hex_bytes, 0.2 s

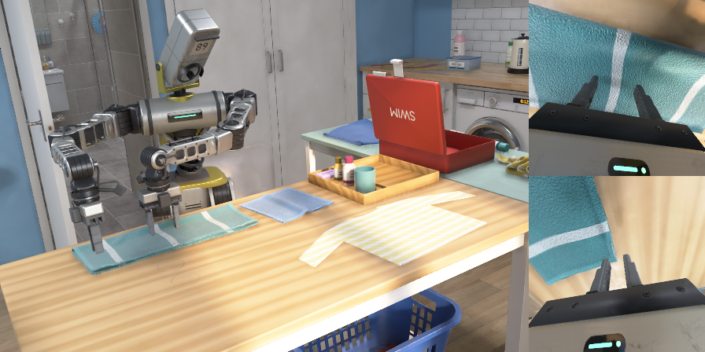R -469 578 1263, 8 99 -12, 52 -14 -84, 24. L -335 616 1451, 0 100 1, 86 0 52, 64. Base. Camera 650, -2 32 95, 100 7 0

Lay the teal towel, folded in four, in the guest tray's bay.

800800800800800800C907F980188E7FE80080C6BB800800800
